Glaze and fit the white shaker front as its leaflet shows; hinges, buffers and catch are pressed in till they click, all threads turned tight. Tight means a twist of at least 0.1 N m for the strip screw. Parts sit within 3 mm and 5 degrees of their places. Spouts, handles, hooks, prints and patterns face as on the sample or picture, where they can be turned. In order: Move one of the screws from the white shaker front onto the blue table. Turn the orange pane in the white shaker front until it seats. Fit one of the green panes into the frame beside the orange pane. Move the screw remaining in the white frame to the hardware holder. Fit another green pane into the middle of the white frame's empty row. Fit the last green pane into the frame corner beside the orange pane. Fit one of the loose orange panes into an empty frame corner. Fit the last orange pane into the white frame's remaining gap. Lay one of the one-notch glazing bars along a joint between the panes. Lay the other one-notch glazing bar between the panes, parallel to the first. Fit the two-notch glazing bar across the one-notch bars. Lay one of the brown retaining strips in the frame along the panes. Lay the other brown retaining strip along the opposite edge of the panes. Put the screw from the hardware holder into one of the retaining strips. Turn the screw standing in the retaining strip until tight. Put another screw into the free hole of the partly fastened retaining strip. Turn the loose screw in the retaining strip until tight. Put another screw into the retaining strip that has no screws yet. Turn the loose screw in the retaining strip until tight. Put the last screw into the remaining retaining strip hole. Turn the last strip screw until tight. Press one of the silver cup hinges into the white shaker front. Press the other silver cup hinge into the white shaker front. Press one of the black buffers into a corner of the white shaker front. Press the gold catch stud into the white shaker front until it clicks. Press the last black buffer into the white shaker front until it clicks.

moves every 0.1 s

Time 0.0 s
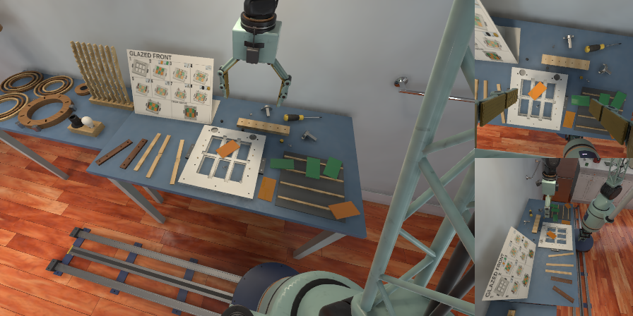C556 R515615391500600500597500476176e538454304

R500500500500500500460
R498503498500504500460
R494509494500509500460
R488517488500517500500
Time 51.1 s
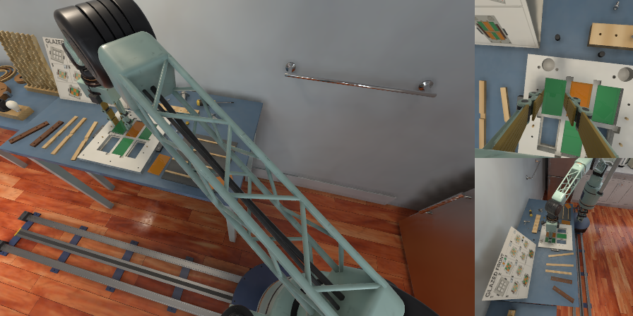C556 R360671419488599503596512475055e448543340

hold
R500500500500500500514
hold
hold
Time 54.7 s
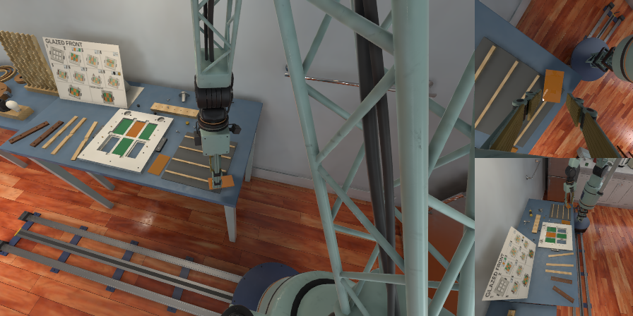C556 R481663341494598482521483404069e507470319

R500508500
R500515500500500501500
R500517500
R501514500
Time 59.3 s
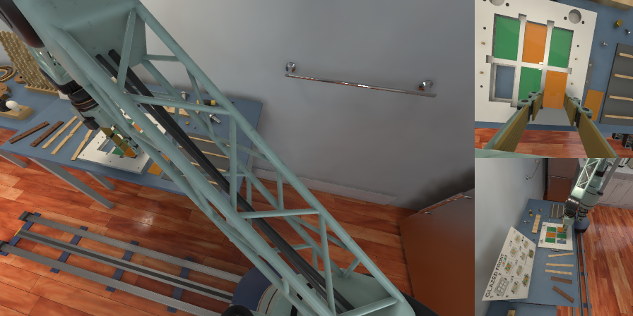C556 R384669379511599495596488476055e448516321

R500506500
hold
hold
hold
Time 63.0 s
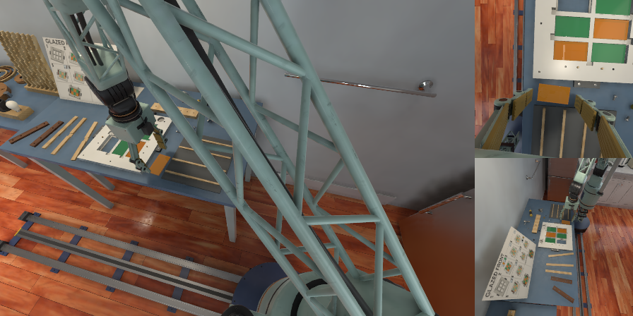C556 R416666365499600501532500595114e469488314

R501503500
hold
hold
R500508500
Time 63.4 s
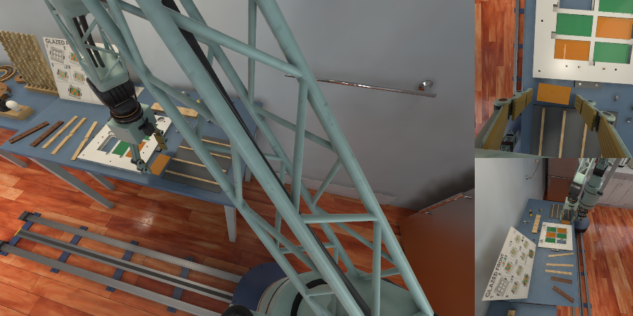C556 R416667365500600500531500595114e469489315

R500515500
R499518500
R499514500
R500510500
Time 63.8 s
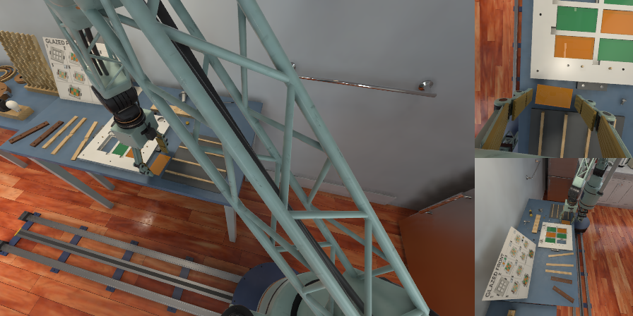C556 R416673365500600500531500595114e466493317

R500508500
R500504500
hold
hold
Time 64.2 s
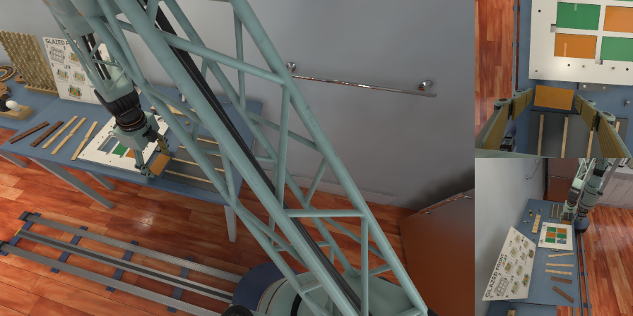C556 R416676365500600500531500595114e465495318

R500500500500501500500
hold
R500500500500500500480
hold
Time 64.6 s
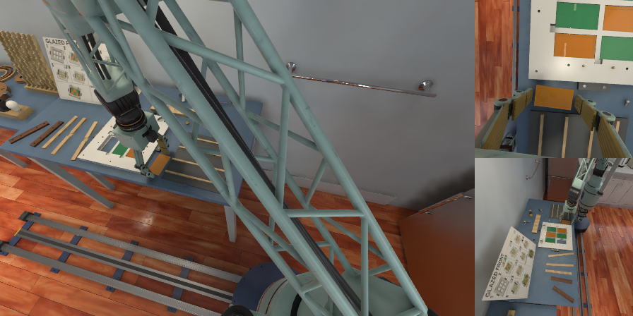C556 R416676365500600500532500595114e465495318

hold
hold
hold
hold
R500494500500500500493
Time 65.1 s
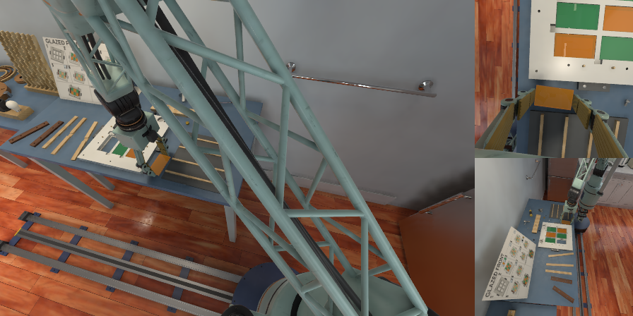C556 R416676365500600500532500595099e465495318

R499484500500500500504
R492474503
R479469509499499500500
R464474516
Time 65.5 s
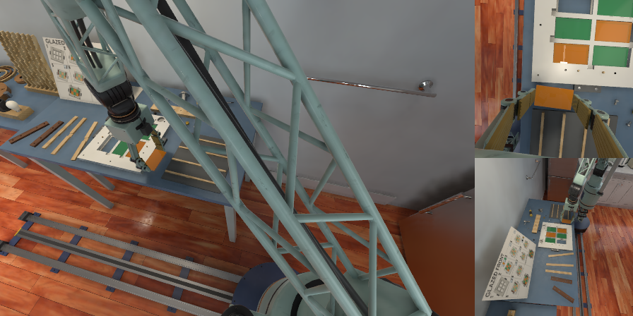C556 R413668366499600500531500595099e467490315

R450488522498498500500
R441499525498498501500
R439503526499498502500
R440501526500498503500
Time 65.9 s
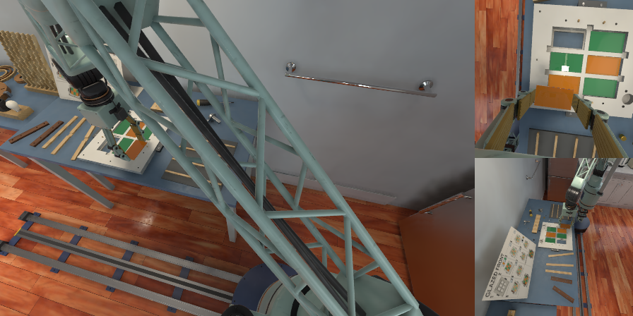C556 R392662375502600496529504596099e457504319

R440502527500498503500
R442502525500498503500
R444503524500498503500
R452503521500498504500
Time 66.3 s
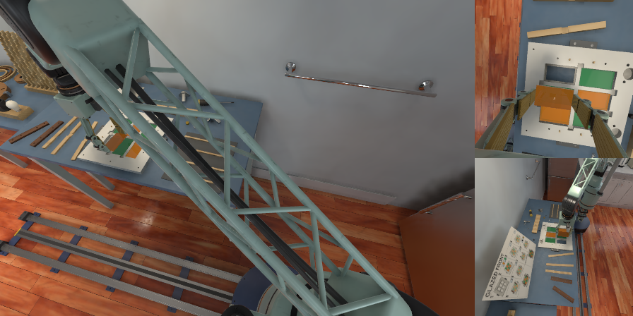C556 R364662387501600493526506596099e444526325

R463508517
R476512511
R488516505501500502500
R496516501
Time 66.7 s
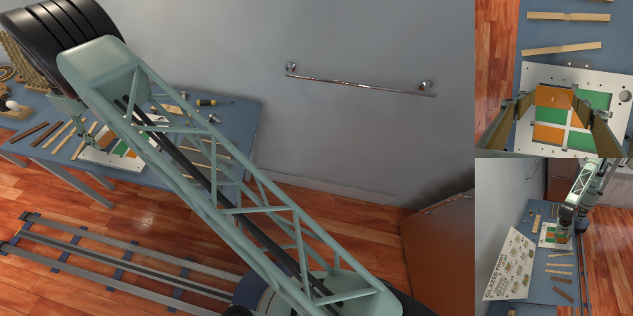C556 R353665392499600493524507597099e439540328

hold
hold
hold
hold
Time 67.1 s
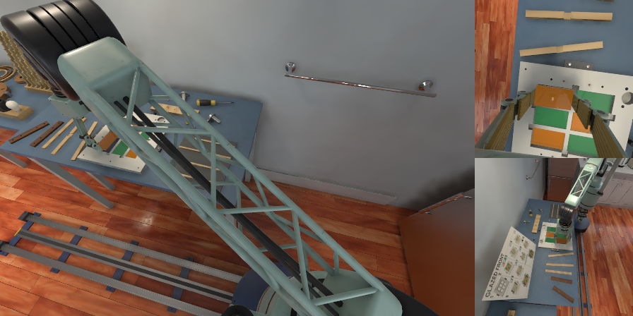C556 R353669392498600493524507597099e439540328

R501504499
R501508499
R500509500
R500507500
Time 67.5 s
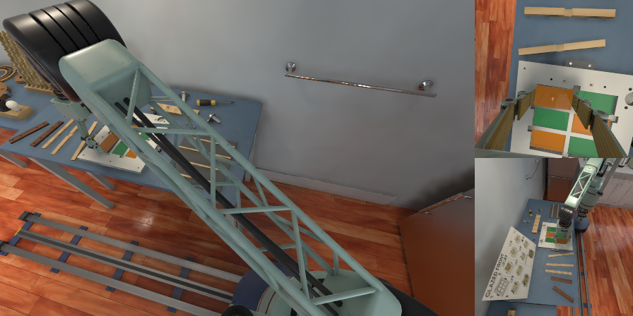C556 R353671392499600493524507597099e438542329

hold
R500501500500500501500
hold
hold
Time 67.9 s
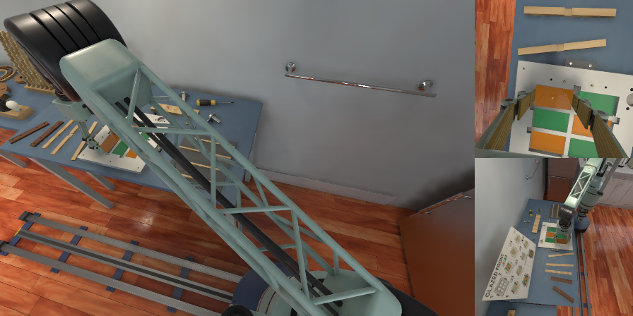C556 R353672392497600493524507597099e439541329

R500501500500500499510
R500501500500500500508
hold
hold
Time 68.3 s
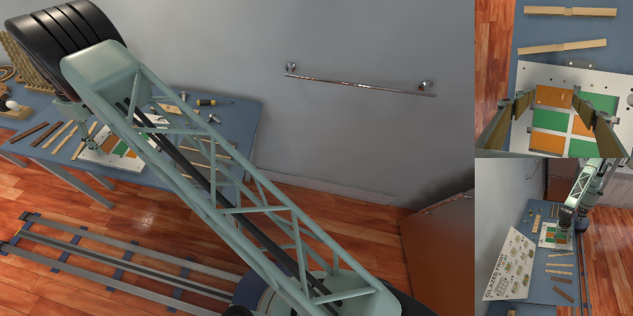C556 R353672392498600493524507597107e438542329

R500498500
R500490500
R500481500
R500471500
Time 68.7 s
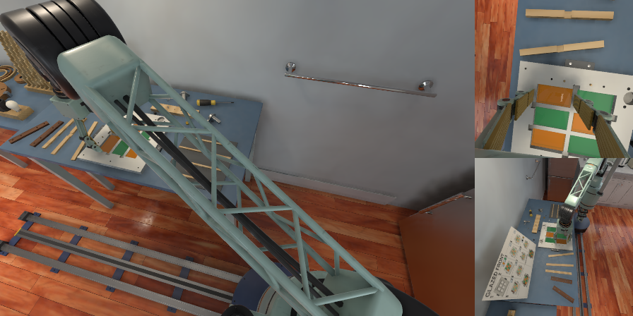C556 R353668392498600493524507597108e439539328

R502465500
R508456498500500499500
R516453496501500499500
R531466492502500499500
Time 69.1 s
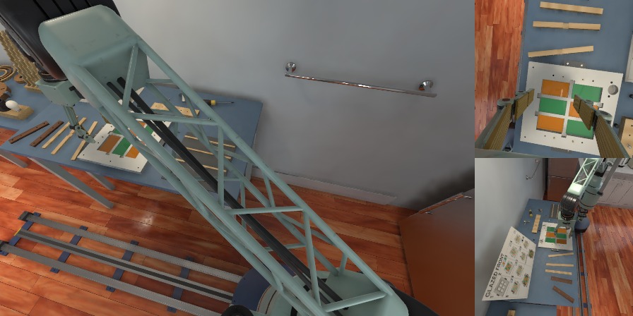C556 R356650391498600494524506597108e444526325

R545485489502500498500
R549499488502500498500
R545502489502500498500
R534502491502500498500
